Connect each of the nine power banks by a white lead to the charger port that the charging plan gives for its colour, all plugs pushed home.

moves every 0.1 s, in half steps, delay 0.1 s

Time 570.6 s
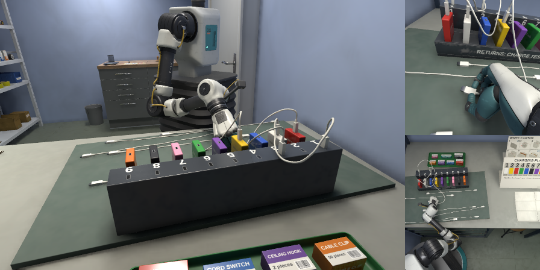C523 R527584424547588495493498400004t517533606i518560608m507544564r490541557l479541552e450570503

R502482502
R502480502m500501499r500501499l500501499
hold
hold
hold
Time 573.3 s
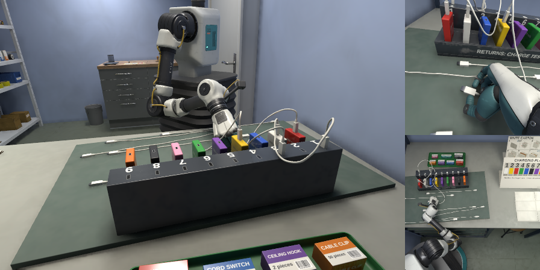C523 R527585424547588495493498400012t518528607i517564609m507545563r490543556l478542551e450570503

hold
Rt499499499
hold
hold
Rt500502500
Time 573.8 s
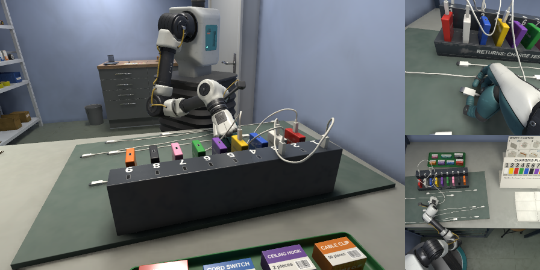C523 R527585424547588495493498400013t518527606i518564609m507545563r490543556l478542551e450570503

R502496502
hold
hold
hold
Rt500505500i501494499m499498512r500497510l501497509
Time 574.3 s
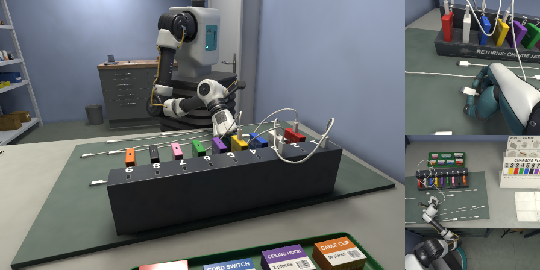C523 R527585424547588495493498400011t518529606i517565609m507545563r490543556l478542551e450570503

hold
Ri501494499
Rt500501500i500499500m500501503
Rt500500498i500497498m500501500r500501500l500501500
Rt501503497i501494496m500500497r500500497l501501498
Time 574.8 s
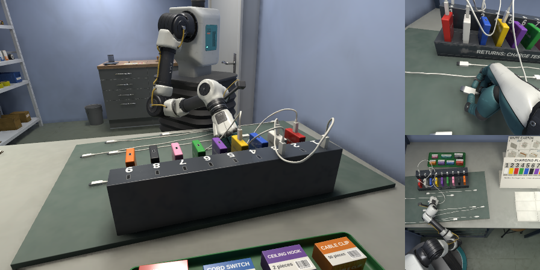C523 R527584424547588495493498400005t518532607i518560608m506543574r490540566l478539560e450570503

Rt501506497i502492496
Ri501494497m500500497r500500497l501501497
Rt500507497i501492497m500500497r500500497
Rm500500497r500500497l500500498
Rm500500497r500500497l500500498
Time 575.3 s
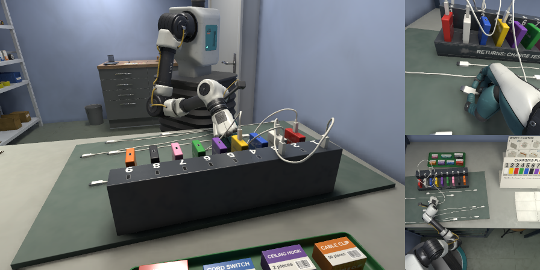C523 R527584424547588495493498400004t518533606i518559608m506543569r490540561l479540556e450570503

Ri502491496m500500497r500500497l500500498
hold
Rm500500497r500501497l500501498
hold
hold
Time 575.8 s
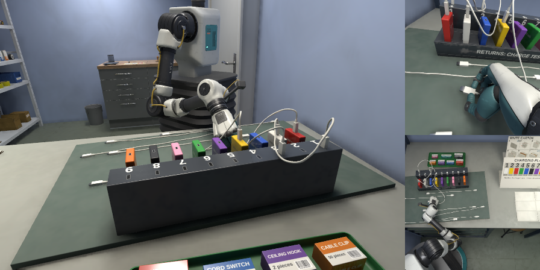C523 R527584424547588495493498400003t518533607i519559609m506543565r490541557l478541553e450570503

R502494502t500507496m500501498r500501499l500501498
R502488502
R502482502
R500480500i501491495m500501499r499501499
hold
hold
